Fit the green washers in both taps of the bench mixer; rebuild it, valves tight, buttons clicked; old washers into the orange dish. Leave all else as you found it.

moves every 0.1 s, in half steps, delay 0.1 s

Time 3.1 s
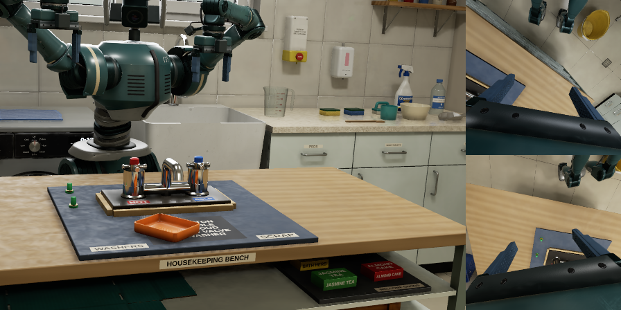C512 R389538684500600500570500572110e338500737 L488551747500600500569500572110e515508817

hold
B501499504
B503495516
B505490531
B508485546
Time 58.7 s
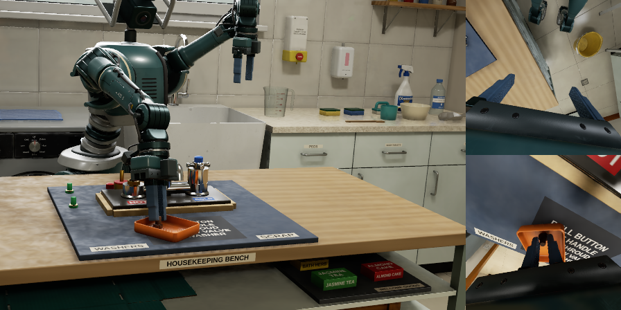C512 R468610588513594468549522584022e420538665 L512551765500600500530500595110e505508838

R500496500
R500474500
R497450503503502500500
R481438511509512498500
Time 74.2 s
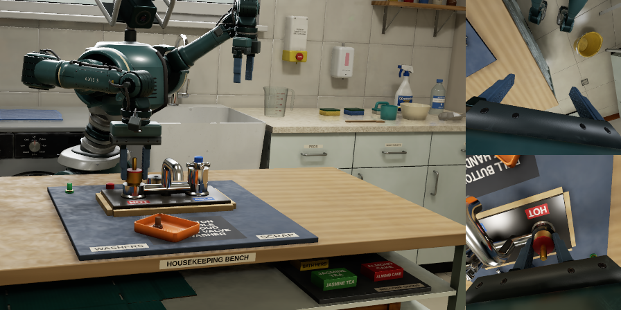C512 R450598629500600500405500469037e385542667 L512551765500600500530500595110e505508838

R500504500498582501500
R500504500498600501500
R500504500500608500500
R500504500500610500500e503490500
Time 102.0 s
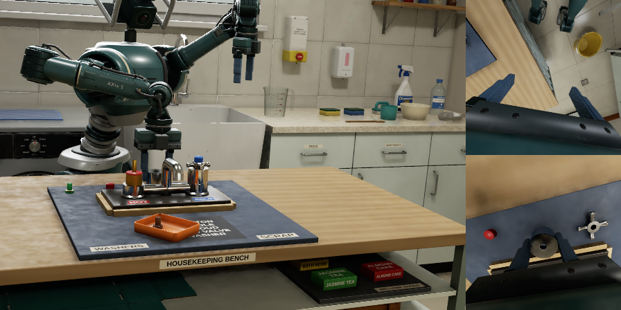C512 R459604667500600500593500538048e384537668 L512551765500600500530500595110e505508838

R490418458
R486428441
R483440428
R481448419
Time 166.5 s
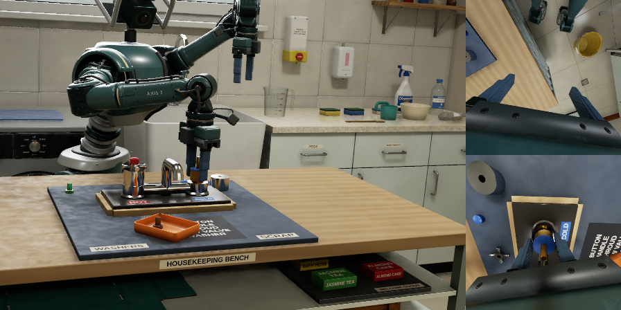C512 R486599644500600500560500420037e414557663 L512551765500600500530500595110e505508838

R498500501500498500500
R498500501500480500500
R498500501500454500500
R498498501500426500500
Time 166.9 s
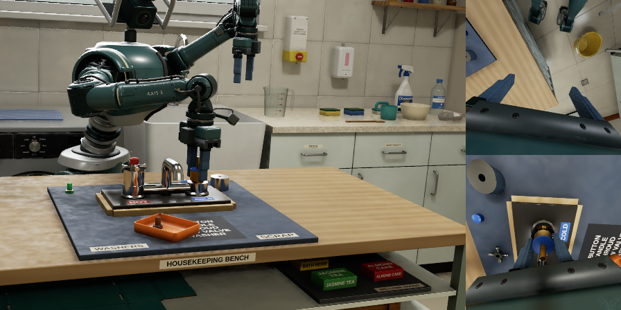C512 R486599644500600500568500426037e414557663 L512551765500600500530500595110e505508838

R498498501502404499500
R498498501502394499500e494494500
R497498503502390499500
R497498503502390499500
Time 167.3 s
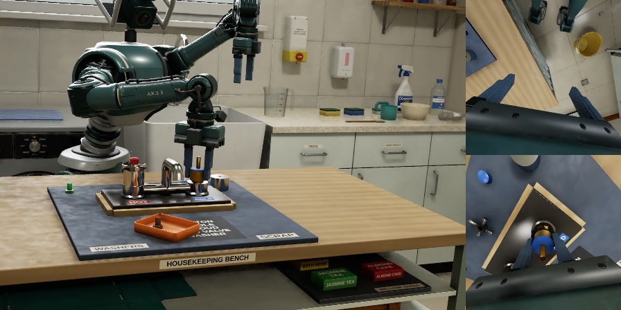C512 R486599644500600499599500488037e414556663 L512551765500600500530500595110e505508838

R497498503502390499500
R497498503503390500500
R494496502503390500500
R494496502502390499500e496494498
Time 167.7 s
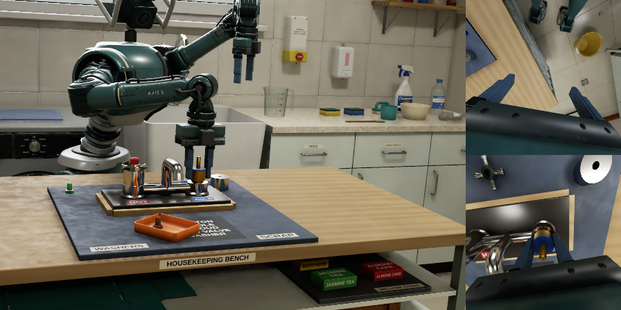C512 R487599644500600499577500564037e415557663 L512551765500600500530500595110e505508838

R494496502503390500500
R494496502503392500500
R493496501503392500500
R493496501503390500500
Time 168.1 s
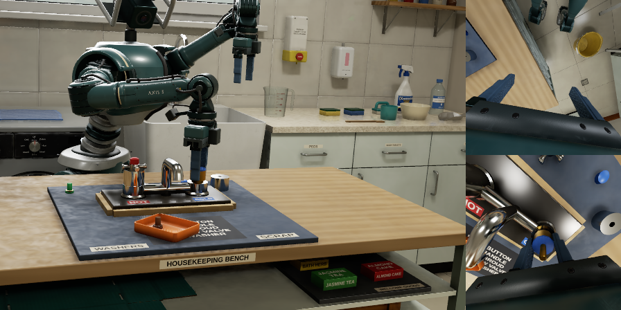C512 R487598644500600499508501600037e414556663 L512551765500600500530500595110e505508838

R493496501503390500500
R493496498503392500500e499494498
R493494498504392502500
R493494498503392503500
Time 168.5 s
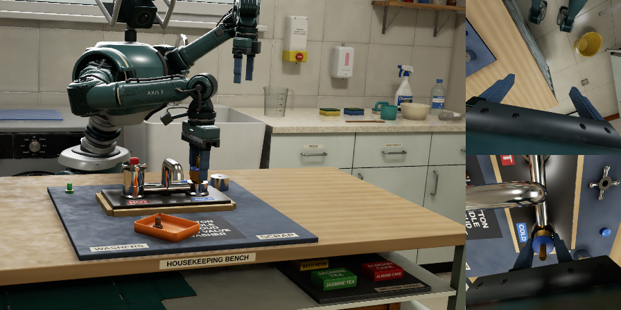C512 R487598644501600499433501574037e414556663 L512551765500600500530500595110e505508838

R493494498501390502500
R495494497501390502500
R495494497501392502500e497492500
R495494497500392500500
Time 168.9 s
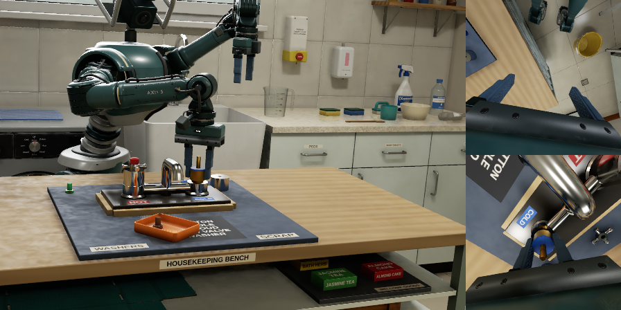C512 R487598645500600500400500502037e414555663 L512551765500600500530500595110e505508838

R496494495500392500500
R496494495500390500500
R497492497500392500500
R497492497500424500500
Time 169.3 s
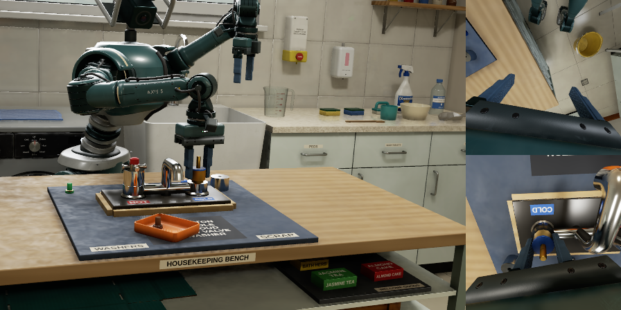C512 R486598644500600500429500429037e414555663 L512551765500600500530500595110e505508838

R499498498500468500500
R500500500500492500500
hold
hold
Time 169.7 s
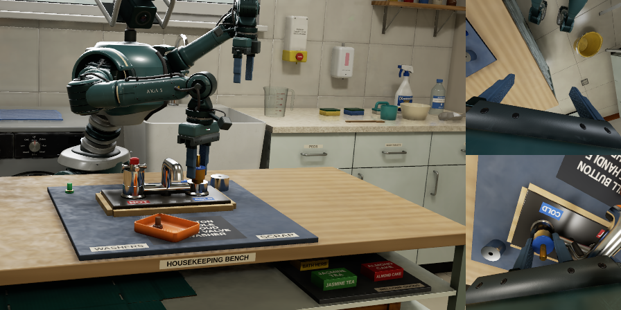C512 R486597644500600500449500414037e414555663 L512551765500600500530500595110e505508838

R500490500500518500500
R500478500500544500500
R501464502500570500500
R498456504500588500500e504486499
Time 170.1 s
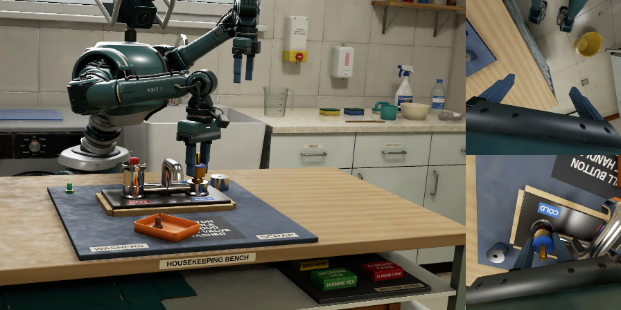C512 R486594644500600500431500428037e415555663 L512551765500600500530500595110e505508838

R496462511498598501500e496486498
R493474516498602501500e493492498
R489488528498604501500e486498499
R486500536500604500500
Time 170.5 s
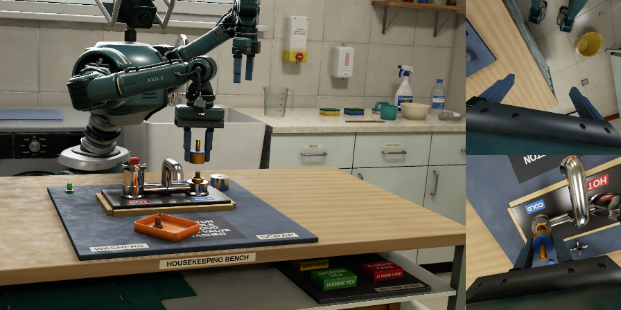C512 R485587647500600500400500493037e413553663 L512551765500600500530500595110e505508838

R484508543500604500500
R484514546501604502500
R482516547501604502500
R482516547500602500500
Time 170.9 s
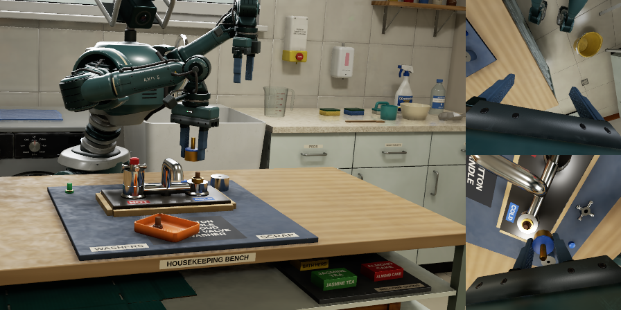C512 R481590656500600500424500564037e408554663 L512551765500600500530500595110e505508838

R484516546500604500500
R485518544501604502500
R487522537501604502500
R488526532498604501500
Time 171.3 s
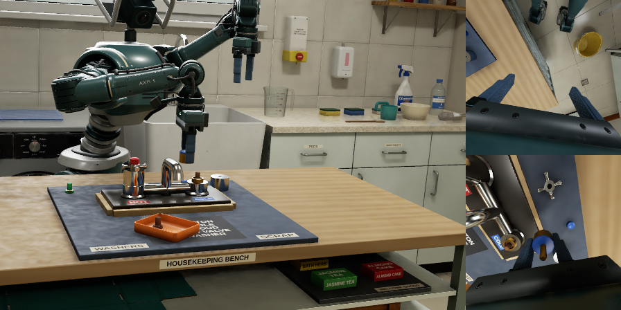C512 R478594666500600500490500600037e403555663 L512551765500600500530500595110e505508838

R490530525498604501500e486496499
R491534521500604500500
R495538515500602500500
R495544510498600501500
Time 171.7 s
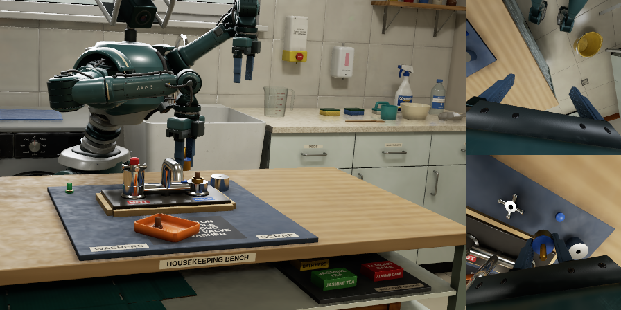C512 R476601671500600500562500578037e401555663 L512551765500600500530500595110e505508838

R497544505500578500500
R498540501500548500500
R500532500500524500500
R500526500
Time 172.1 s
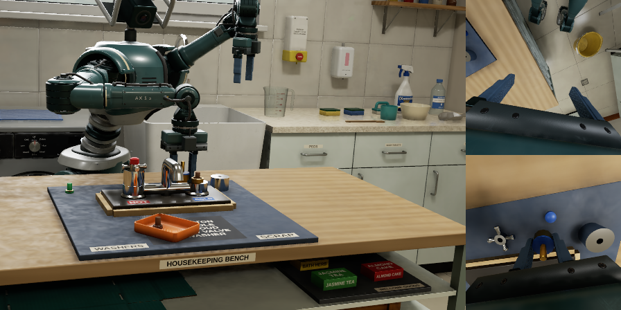C512 R475610672500600500592500539037e400556663 L512551765500600500530500595110e505508838

R500516500
hold
hold
R500504500500500500512
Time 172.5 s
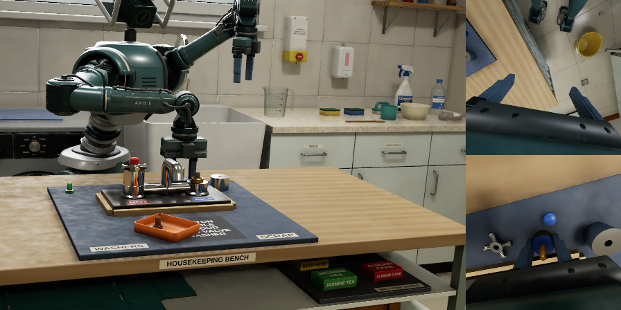C512 R475613672500600500593500538037e400557663 L512551765500600500530500595110e505508838

hold
hold
hold
R500498500
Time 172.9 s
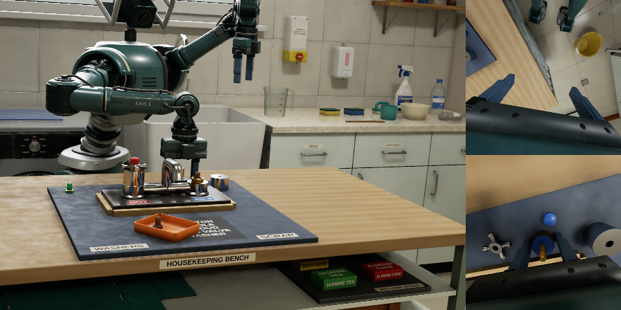C512 R475613672500600500593500538049e400557663 L512551765500600500530500595110e505508838

R502482499
R502458499
R500436500
R500424500
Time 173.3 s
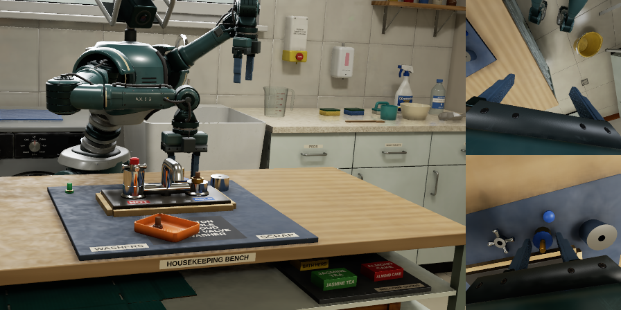C512 R475605672500600500593500538049e400556663 L512551765500600500530500595110e505508838

R507424484
R517430459
R525448434
R532470417e537492497
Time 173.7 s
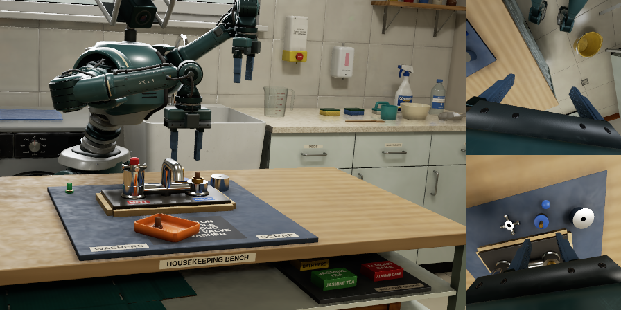C512 R479590664500600500593500537049e405554663 L512551765500600500530500595110e505508838

R535490409
R534500408
R524520430
R514542461
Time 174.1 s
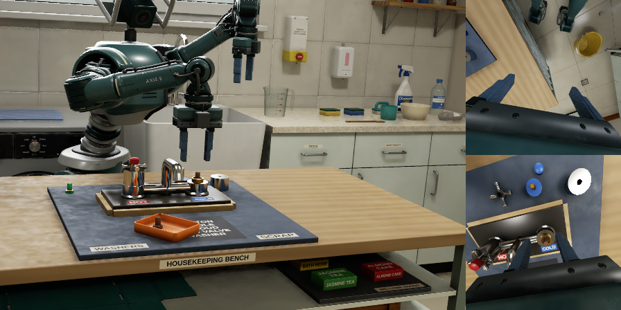C512 R485590646500600501593500537049e414554663 L512551765500600500530500595110e505508838

R505548485
R502536496
R500520500
hold
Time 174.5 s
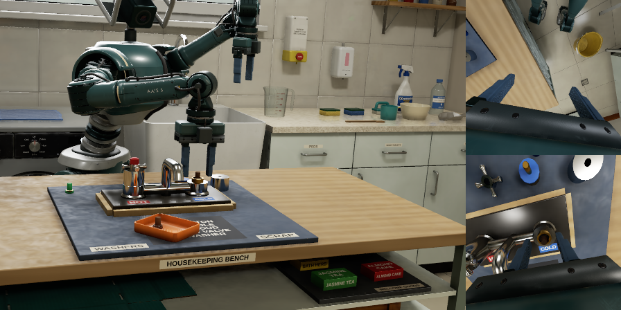C512 R486598644500600500593500537049e414556663 L512551765500600500530500595110e505508838

R500502500
hold
R500500500500500500460
R500500500500500500460
R500500500500500500460
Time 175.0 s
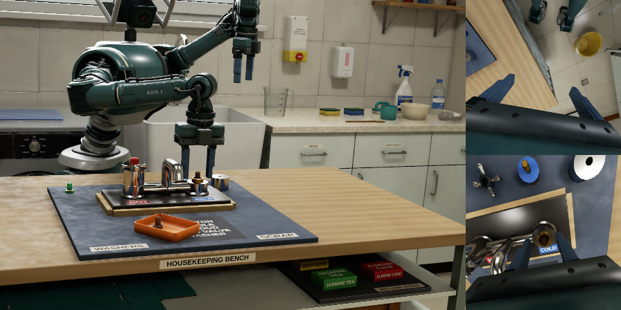C512 R486598644500600500593500537041e414556663 L512551765500600500530500595110e505508838

R500500500500500500463
hold
hold
hold
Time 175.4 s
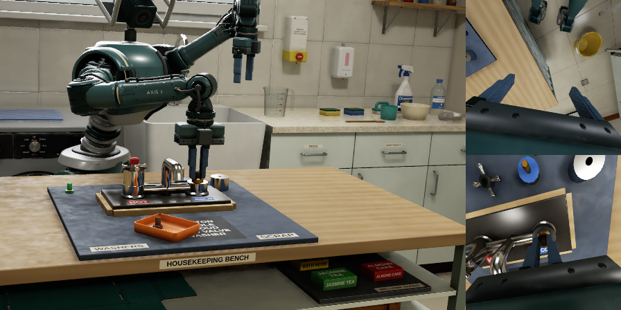C512 R486598644500600500593500538011e414556663 L512551765500600500530500595110e505508838

hold
hold
R499486498
R499468498500498500500
R499442493493492498500
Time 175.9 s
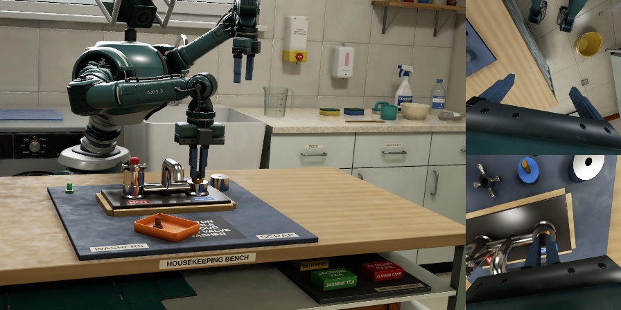C512 R486596644500600500593500538010e414555663 L512551765500600500530500595110e505508838

R498422483488482495500
R495422460482476494500
R490436433480474496500
R483464409480474496500
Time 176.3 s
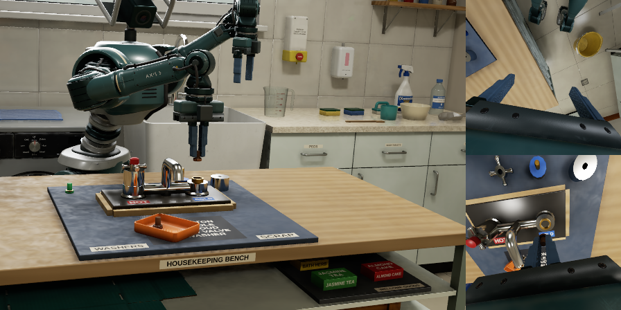C512 R485581638504599490587501550010e415551663 L512551765500600500530500595110e505508838

R480488396480474496500e490488501
R479504389480476496500e490492501
R479508389482478497500e501498502
R479512389480478498500e513498500
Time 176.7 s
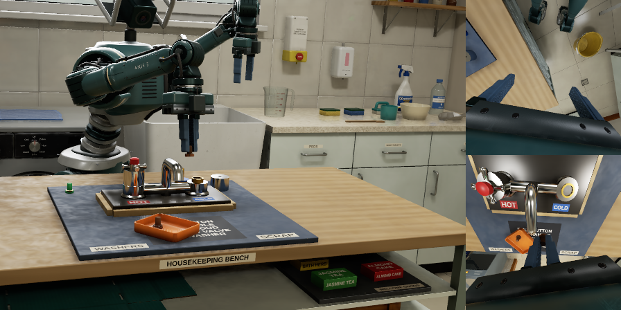C512 R481579615510597478576507565010e414550663 L512551765500600500530500595110e505508838

R479512389479478500500e515496503
R479522392479478500500
R481538398477476501500
R487562417474476501500
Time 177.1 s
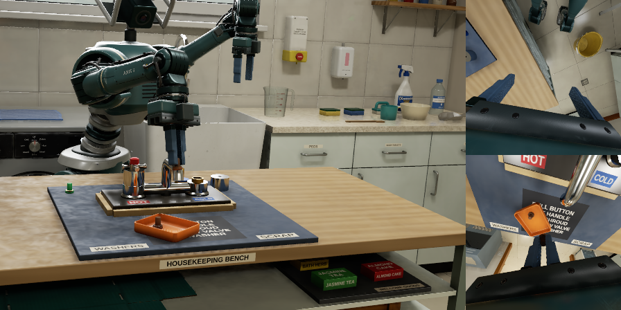C512 R477583592514593467564517575010e419550664 L512551765500600500530500595110e505508838

R492582441474476501500
R495582467480480501500
R500566487489488502500
R502540499494494500500
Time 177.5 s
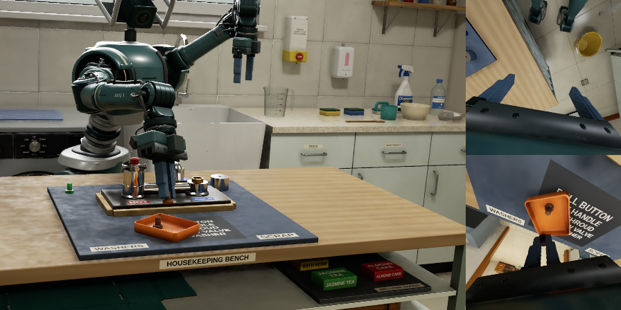C512 R475599581519587455551530580010e416556663 L512551765500600500530500595110e505508838

hold
R498502501500500500500
hold
hold
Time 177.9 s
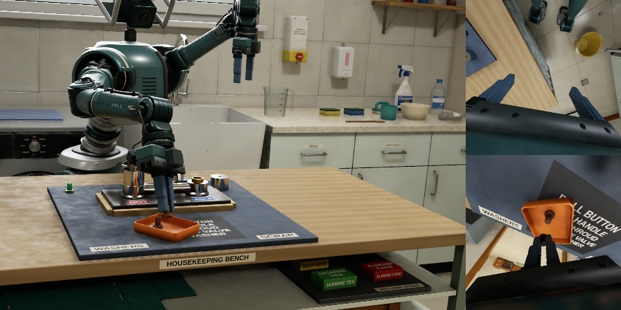C512 R475602581520587454550531581010e414557663 L512551765500600500530500595110e505508838

hold
R507510499499500498500
R514522501497500497500
R511526501
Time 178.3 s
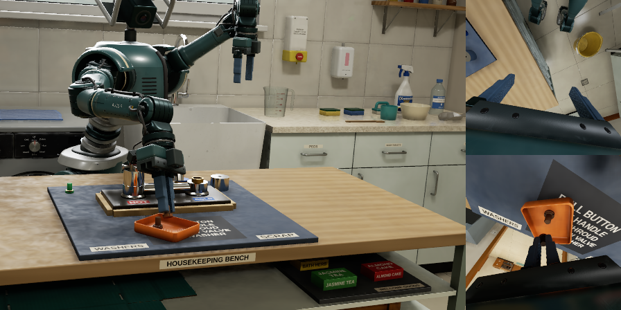C512 R476603581521586454550531581010e415558663 L512551765500600500530500595110e505508838

R504524499
R500522500
R501522502
hold
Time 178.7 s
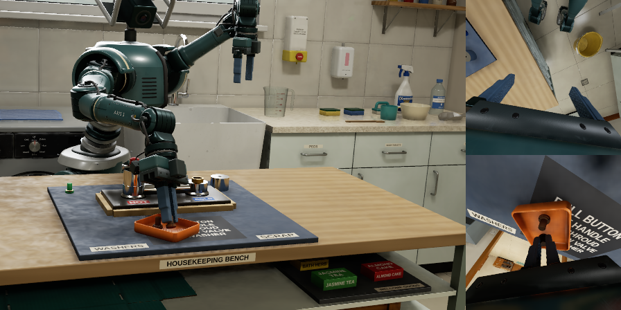C512 R477609581521586453551531580010e416560663 L512551765500600500530500595110e505508838

R500504500
hold
hold
R500502500498500501512
hold
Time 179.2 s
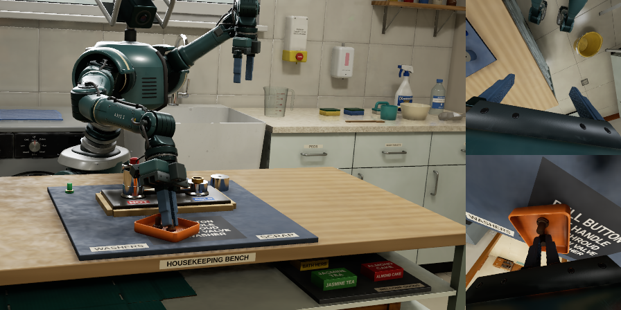C512 R477610581521586453551532580013e415560663 L512551765500600500530500595110e505508838

R500502500500500500500
hold
R500486500
R500462500
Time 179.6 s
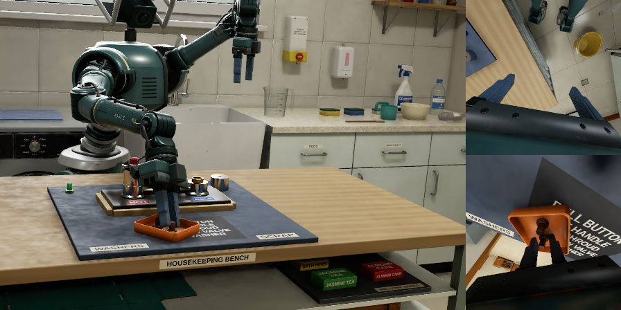C512 R477609581521586453551532580022e415560663 L512551765500600500530500595110e505508838

R495434504504504499500
R491412511511510498500
R475412526517516498500
R457428545520518499500
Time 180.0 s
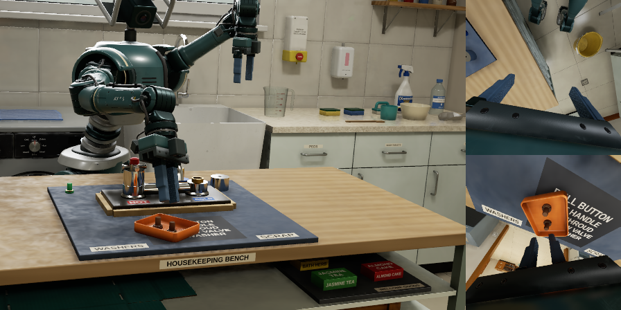C512 R475592584519589458556525579022e415554663 L512551765500600500530500595110e505508838

R439450560519520497500
R428474572517518498500
R422492578516516500500
R423500579516516500500
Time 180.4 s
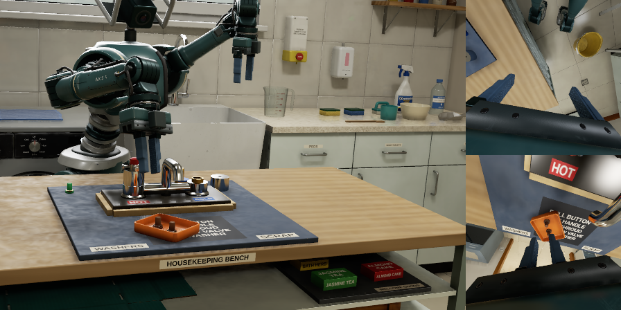C512 R460584598515593466567516573022e395552663 L512551765500600500530500595110e505508838

R423502579517516501500
R421504580517516501500e413496527 Le499500498
R421504580517516501500e417502532
R421502580516516500500
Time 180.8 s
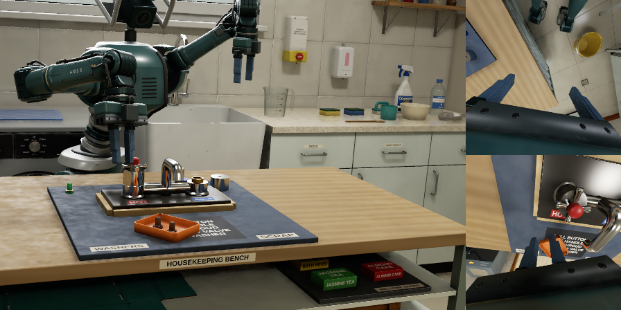C512 R443584615511596475575509566022e376551669 L512551765500600500530500595110e505508838

R421502580515516503500
R421502580515516503500
R423502579515516503500
R423502579515516503500e434506552
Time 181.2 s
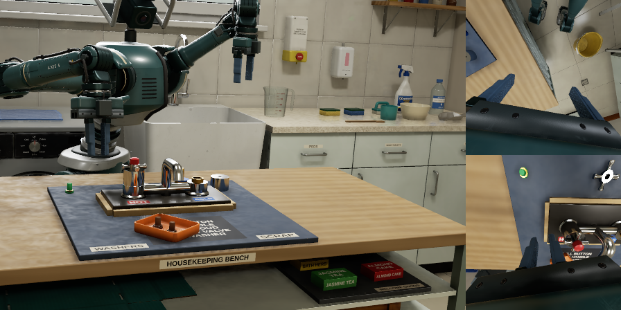C512 R426584632507598483582504557022e359550679 L512551765500600500530500595110e505508838

R424516578517518504500e438512553
R431538573518520503500
R443562559518520506500
R463580540518520506500
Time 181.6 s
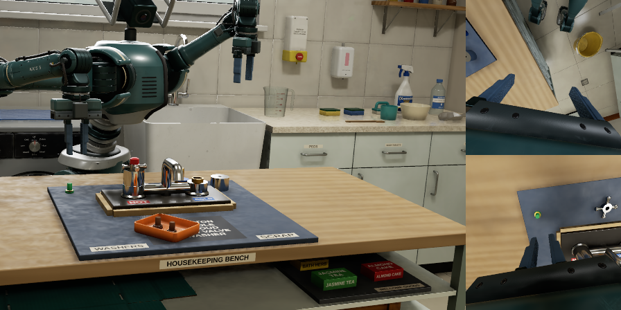C512 R411591646502600494590501545022e347552691 L512551765500600500530500595110e505507838

R481580521512516505500
R492564509507508502500
R498538504
R500516500500502500500e500508500
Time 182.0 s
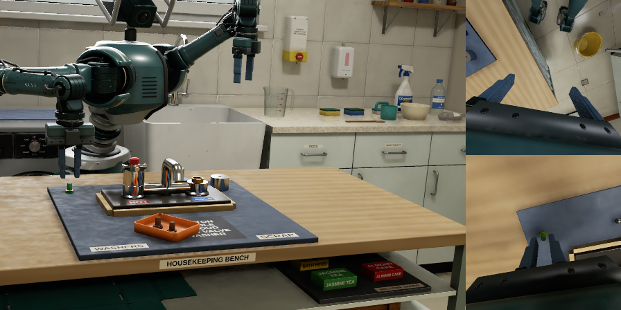C512 R408605649500600500593500538022e346551692 L512551765500600500530500595110e505507838

hold
R502498499500500500500
hold
R500500500
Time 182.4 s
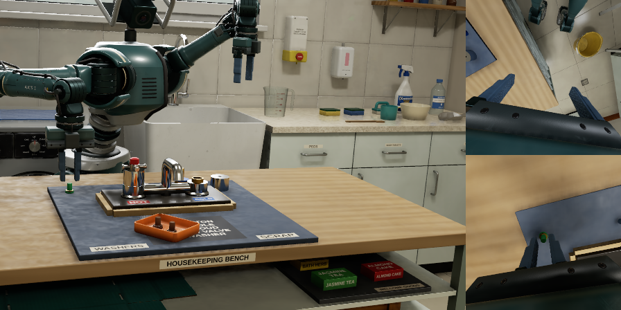C512 R408606649500600500593500537022e346552692 L512551765500600500530500595110e505508838

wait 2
R500510497500500500509
R501520492
R501520492
R502516496
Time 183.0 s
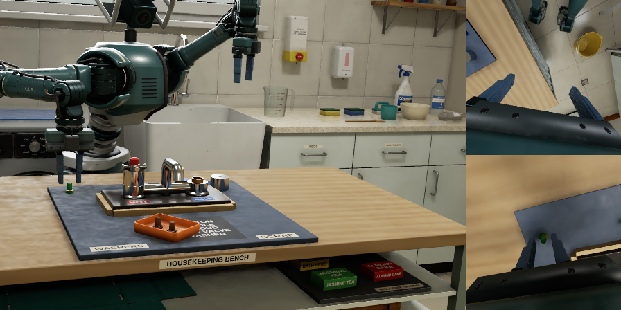C512 R408608648500600500593500537031e346552692 L512551765500600500530500595110e505508838

R502510499
R500504500
hold
hold
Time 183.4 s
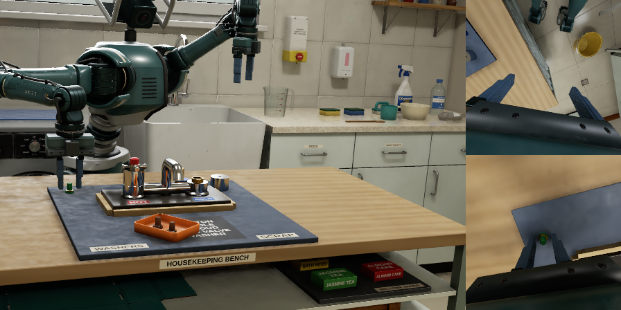C512 R408610648500600500593500537031e347552691 L512551765500600500530500595110e505508838

R500500500500500500468
hold
hold
hold
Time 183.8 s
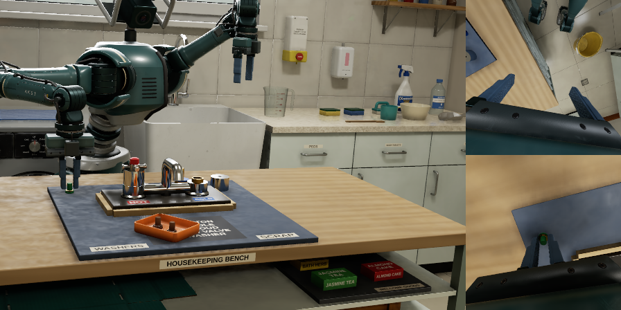C512 R408610648500600500593500537012e347552691 L512551765500600500530500595110e505508838

hold
hold
R500494500
R500472500
R504448499
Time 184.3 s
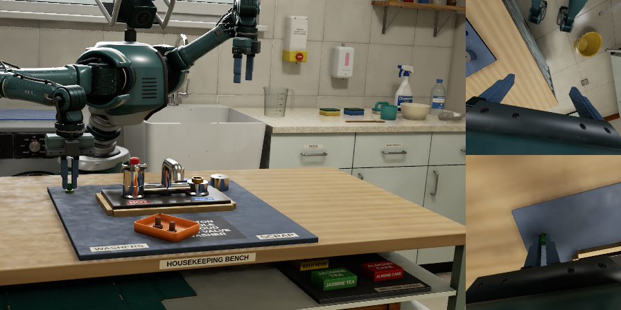C512 R408609648500600500593500537010e346552691 L512551765500600500530500595110e505508838

R524430498e517500480
R550424497
R574440494
R593460494
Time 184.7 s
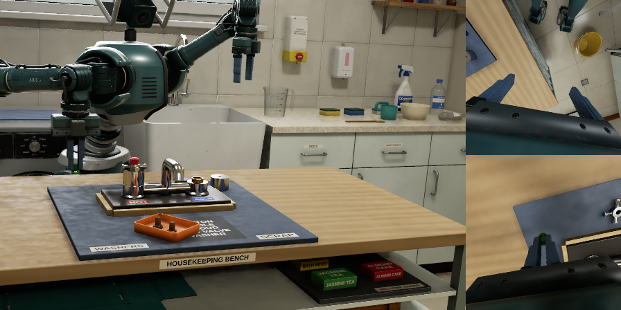C512 R416594647500600500593500537010e353551684 L512551765500600500530500595110e505508838

R601472492
R603476494e586504440
R603478494
R604478492498500501500
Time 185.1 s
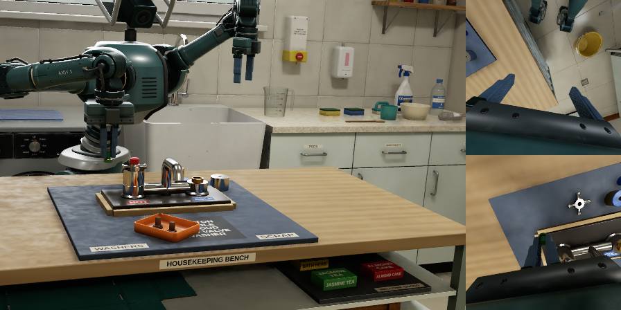C512 R438588646500600500593500537010e371551671 L512551765500600500530500595110e505508838

R603478494
R603478494
R603478494
R603478494
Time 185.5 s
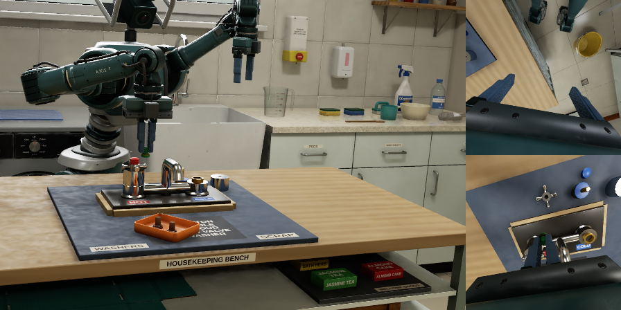C512 R460583645500600501593500537010e394551664 L512551765500600500530500595110e505508838

R603484494
R597498493
R574534494e562500505
R547566497
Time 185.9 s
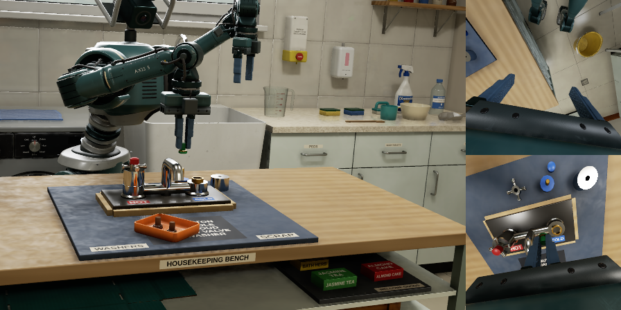C512 R482582644500600501593500537010e414551663 L512551765500600500530500595110e505508838

R521568497
R504552499499498498500
R499526498
hold
